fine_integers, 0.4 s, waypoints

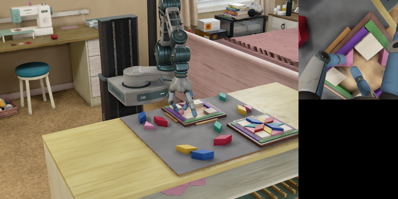R 413 70 52, -1 0 -100, 0 100 0, 21, tips 0 -20 157, 124 0 138, 0 20 157, -124 0 138. Base. Camera 1927 -815 825, -83 40 -38, 44 90 -3
41322,7001,5241,-60,-31353,-5,2140,0,-2003,15720,12446,0,13772,0,2037,15732,-12375,0,13787,0,0,0

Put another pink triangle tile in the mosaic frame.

42060,3057,6992,-60,-31361,-3,2137,0,-1969,15752,12375,0,13854,0,2105,15792,-12326,0,13863,86,0,3
